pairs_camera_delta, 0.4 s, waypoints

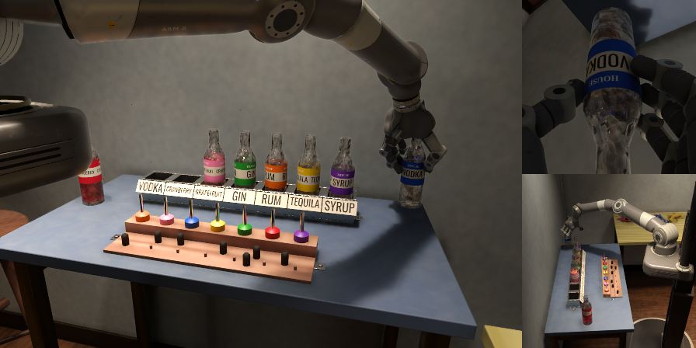R 403 -31 952, 35 74 58, -66 -24 71, 51, tips 0 -34 175, 30 29 177, 0 40 179, -30 27 177. Camera 406, 1 -95 -31

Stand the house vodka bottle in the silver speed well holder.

position x=+0 y=-3 z=-1 grip=-14 thumb thumb_x=+0 thumb_y=+20 thumb_z=-6 index index_x=+0 index_y=-8 index_z=-2 middle middle_x=+0 middle_y=-18 middle_z=-4 ring ring_x=+0 ring_y=-7 ring_z=-2
